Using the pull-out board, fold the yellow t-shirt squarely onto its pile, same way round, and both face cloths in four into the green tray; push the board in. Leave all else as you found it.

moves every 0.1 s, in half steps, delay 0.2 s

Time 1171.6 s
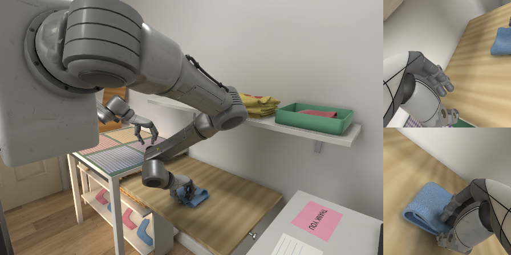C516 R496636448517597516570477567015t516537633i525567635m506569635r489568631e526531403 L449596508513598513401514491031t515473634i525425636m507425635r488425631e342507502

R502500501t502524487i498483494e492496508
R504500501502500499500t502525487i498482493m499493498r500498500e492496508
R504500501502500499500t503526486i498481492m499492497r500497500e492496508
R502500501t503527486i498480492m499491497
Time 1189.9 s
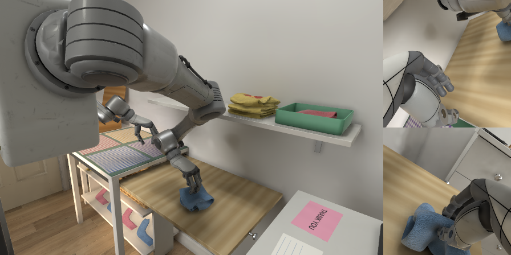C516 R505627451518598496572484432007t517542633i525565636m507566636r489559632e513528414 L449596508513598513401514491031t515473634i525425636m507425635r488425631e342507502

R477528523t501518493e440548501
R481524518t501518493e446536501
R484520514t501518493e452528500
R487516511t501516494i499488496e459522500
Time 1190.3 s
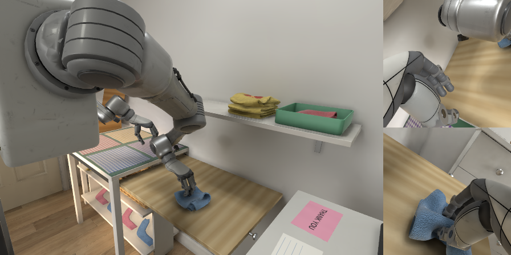C516 R500634457519598494571482432007t517542633i525565636m507566636r489559632e500538415 L449596508513598513401514491031t515473634i525425636m507425635r488425631e342507502

R493510504t500507497i499494498m500496498r500504500e473514499
R496508501t499499500i500499499m500499499r500506500e484512498
R496506501t498491501i500505500m500504500r500509500e488510497
R496504501t499494501i500502500m499500500r500507500e488510499
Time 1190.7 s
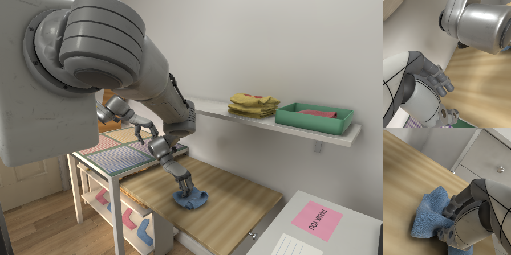C516 R498636459519598494571482432009t517540633i525565636m507566636r489561631e493542415 L449596508513598513401514491031t515473634i525425636m507425635r488425631e342507502

R496502501t499492500i500504500m499502500r500509500e490508499
R496494501t499496500i500502500m500500499e496504499
R496480499t499495500i500505500m500503500r500509501e514500495
R502470494502498501500t500499500i500503500m500501500r500505501e531496493
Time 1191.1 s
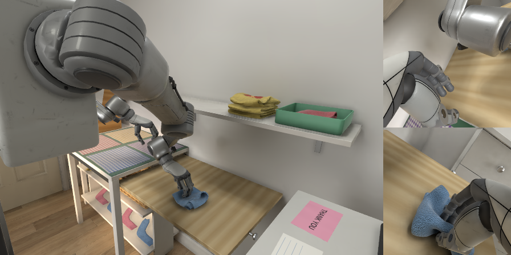C516 R497636460520598494571482432022t515532634i525570635m506571636r489570631e491543415 L449596508513598513401514491031t515473634i525425636m507425635r488425631e342507502

R505464489501496502500t500498500i500504500m500503500r500503500e543490493
R510460486501492502500i500501500m500502500r500499500
R514460479501486504500m500501500
R518462472501480504500t500499500e569464487
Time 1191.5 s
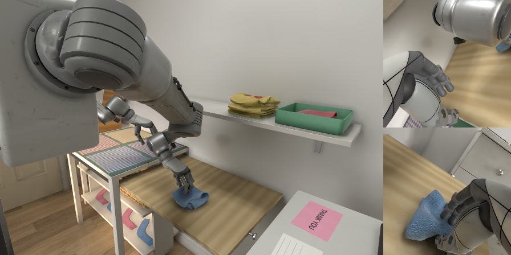C516 R498630460518598495573483434029t515529634i525574635m506573635r489576631e498542413 L449596508513598512401514491031t515473634i525425636m507425635r488425631e342507502

R521462466502476507500r500499500e574456486
R524462463502474507500e575454480
R525462461502472509500
R524462463500472508500
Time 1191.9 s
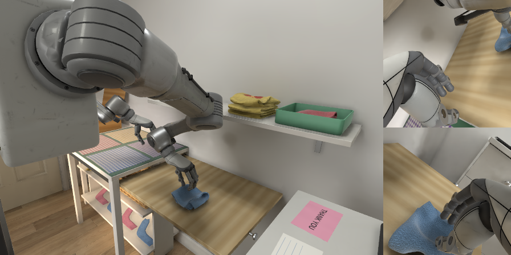C516 R501623454515599500583487445030t515528634i525574635m506574635r489574631e513535410 L449596508513598512401514491031t515473634i525425636m507425635r488425631e342507502

R524462463500472508500
R524466463502474509500
R525470461504474509500
R524472463504474509500
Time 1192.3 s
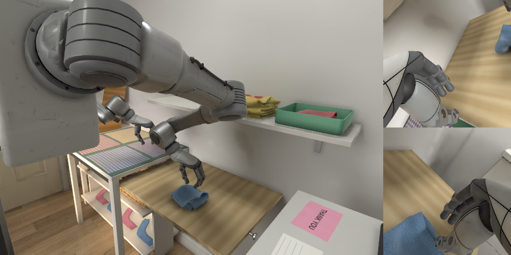C516 R506615447509599504593493464030t515528634i525574635m506574635r489574631e528526404 L449596508513598512401514491031t515473634i525425636m507425635r488425631e342507502

R526474463506474510500
R526474463506476510500
R527474461505476512500
R527474461505474512500
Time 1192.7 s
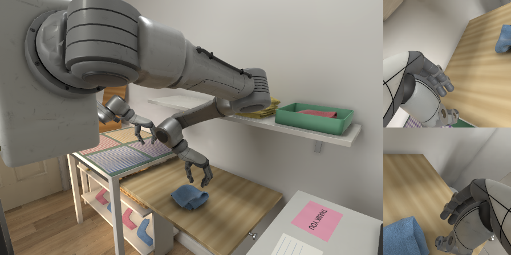C516 R511610440501600509598500482030t515528634i525574635m506574635r489574631e540517396 L449596508513598512401514491031t515473634i525425636m507425635r488425631e342507502

R526474463505474512500
R524474463506476510500
R524476463506476510500
R526476463506476510500
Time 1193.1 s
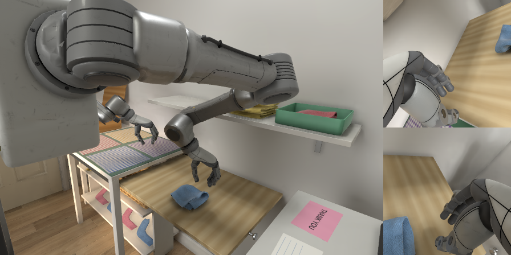C516 R516604433491599512600509500030t515528634i525574635m506574635r489574631e550509384 L449596508513598512401514491031t515473634i525425636m507425635r488425631e342507502

R526476465507476512500
R525478467509478513500e535474414
R525480469513480512500e531488403
R526484472517482513500e527484404
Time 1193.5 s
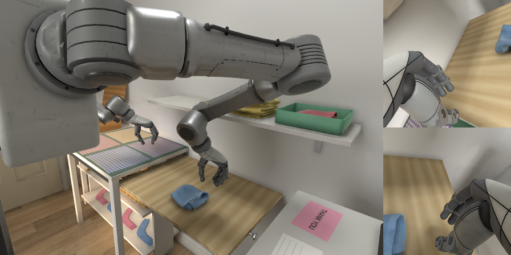C516 R520600426482597515597516518030t515528634i525574635m506574635r489574631e558500370 L449596508513598512401514491031t515473634i525425636m507425635r488425631e342507502

R524484473521484514500
R524486473521484516500
R523486475521486516500
R525486475521486514500
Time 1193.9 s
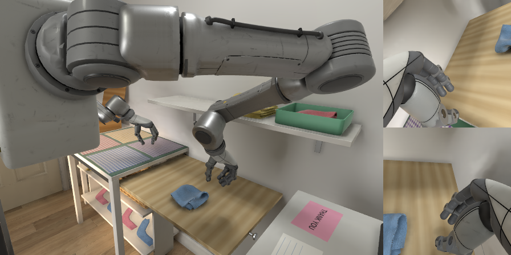C516 R525596421471593523592521532030t515528634i525574635m506574635r489574631e564497351 L449596508513598513401514491031t515473634i525425636m507425635r488425631e342507502

R523486475521484514500
R523486475521484514500
R523488475521486516500
R522490479519488513500
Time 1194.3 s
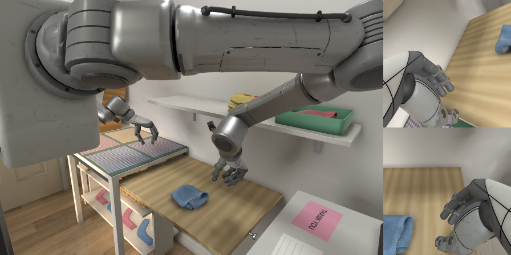C516 R529593417458585532585524546030t515528634i525574635m506574635r489574631e565493332 L449596508513598513401514491031t515473634i525425636m507425635r488425631e342507502

R512492487
hold
hold
hold
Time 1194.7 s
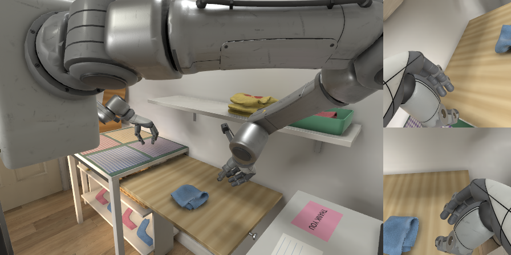C516 R532591414450578538580525554030t515528634i525574635m506574635r489574631e564490321 L449596508513598513401514491031t515473634i525425636m507425635r488425631e342507502

hold
L521508468499494498500i500501499m500501500
L540518440497488497500t500499500r500501500
R501500498 L552522427497484495500t500496499i500504499e541572502
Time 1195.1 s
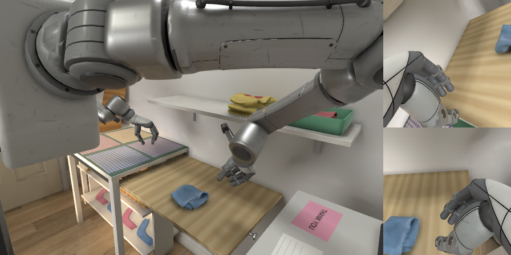C516 R532591414450578538580525554030t515528634i525574635m506574635r489574631e564490321 L450596508513598513401514490031t515473634i525426636m507425635r488425631e342507502

L552522427497482495500t500499500i500500501m500501500r500502500e546576499
L552522427497482495500t500496499i500501500e549580496
L550524428497484495500t501488498i499505499m500504499e550584490
L550522428498484493500t500501500i500501500m499500500e555584485
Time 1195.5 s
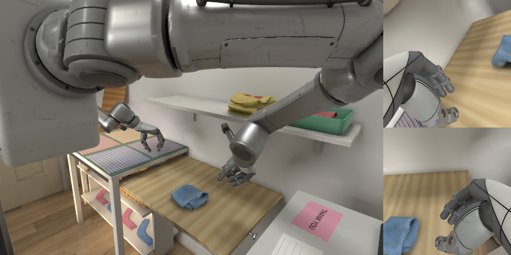C516 R532591414450578538580525554030t515528634i525574635m506574635r489574631e564490321 L460601493514598511404516478027t515471634i525427635m507427635r488427631e348520503

L550522428498484493500t500496499i500504499m500502499r500501500
L550524428498484493500t499505502i501499501m500500501
L548526428500484494500t500497500i500501500m500501500
L545530429500484494500t500490497i499505498m500503499e559584457
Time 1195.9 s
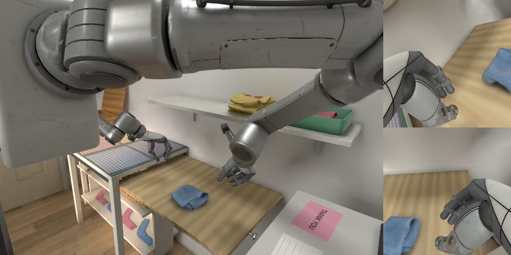C516 R532591414450578538580525554030t515528634i525574635m506574635r489574631e564490321 L471606479517598511408520467019t516466633i525431635m506429635r488428631e359538500

L541532428502484492500t500502500i500499500m500501500r500501500e556580452
L538534431503486490500e549580445
L535538430503486490500e545580437
L535536430504486491500e546572433
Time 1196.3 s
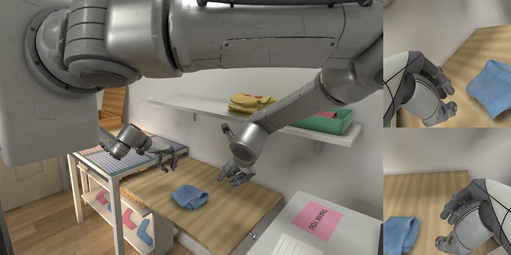C516 R532591414450578538580525554030t515528634i525574635m506574635r489574631e564490321 L481613464520597513413524456016t516464633i524432635m506430635r488429631e370555491

L535536430505486489500t500502500i500499500e547566430
L533538436504488491500t500497500i500502500m500501500
L529538445502490492500t500500501i500501500m500501500
L521536458502492494500t500496499i500502499
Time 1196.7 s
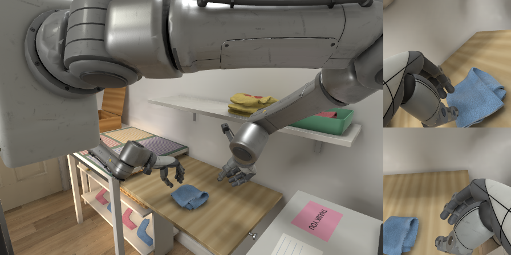C516 R532591414450578538580525554030t515528634i525574635m506574635r489574631e564490321 L488621450526595518420531449023t515469634i525429635m506430635r488429631e380571477

L515536473t500501500i500499500m500499500
L508536484501498498500m500499500e515512481
L504534491i500499501e511506488
L504534493e509506490
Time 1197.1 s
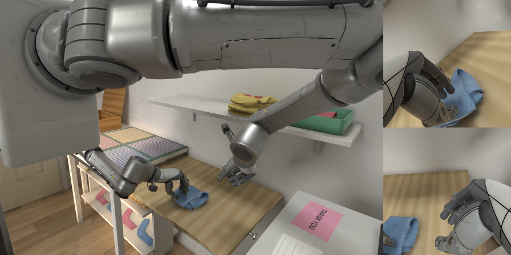C516 R532591414450578538580525554030t515528634i525574635m506574635r489574631e564490321 L493629443527594520424534445020t516467634i525431635m506430635r488429631e385579466

L503532495
L502520499
hold
L498498499
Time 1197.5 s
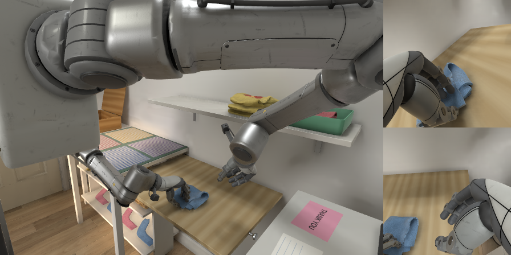C516 R532591414450578538580525554030t515528634i525574635m506574635r489574631e564490321 L495636441528594521424535445022t516468634i525430636m506430635r488429631e387581463

hold
hold
hold
hold
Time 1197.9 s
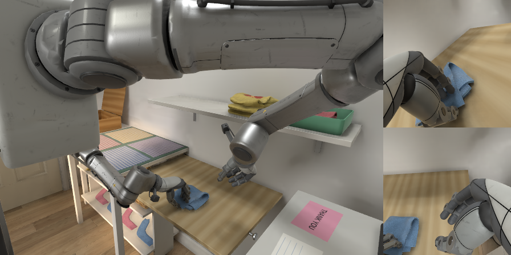C516 R532591414450578538580525554030t515528634i525574635m506574635r489574631e564490321 L495636441528594520424534445022t516468634i525430636m506430635r488429631e387581463

L498500501
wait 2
L496498501
hold
L498500501
L498504501
L498504501t500498500i500503499m500503500r500503500
L498502501t501488497i499508498m500503499r500506500
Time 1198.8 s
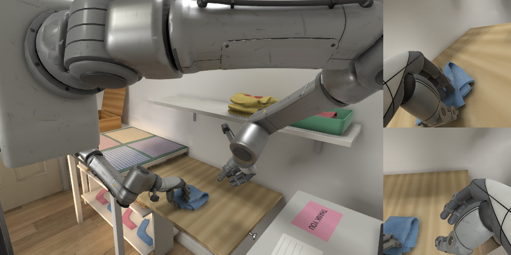C516 R532591414450578538580525554030t515528634i525574635m506574635r489574631e564490321 L494636442528594520424534445022t516468634i525430636m506430635r488429631e387581463

L499500502t503474491i498515495m500507497r500506500
L501498502t504464483i497521492m500511496r500505500
L501498502t503473486
L501500502t502474486i498518492r500503500
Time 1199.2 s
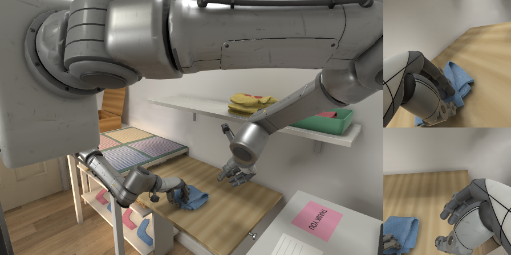C516 R532591414450578538580525554030t515528634i525574635m506574635r489574631e564490321 L495637442528594520424535445005t518456631i524437634m506433634r488434632e387581463

L501500502t503474486i499519492m499507497r500503500
L501500502t503473486i499520492m499508497
Lt503473486i498521492r500503499
L499500502t503472485m500509497
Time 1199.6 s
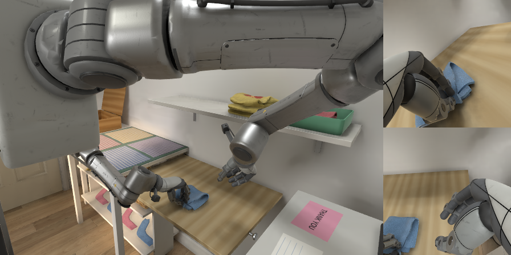C516 R532591414450578538580525554030t515528634i525574635m506574635r489574631e564490321 L495637442528594520424535445001t518454630i524437634m506437633r488437632e388581463

Lt503471485i496521491r500503500
Lt503471485i496521491m500509497
Lt503470484m500509496r500503500
Lt503470484i496523490m500510496
Lt503471484
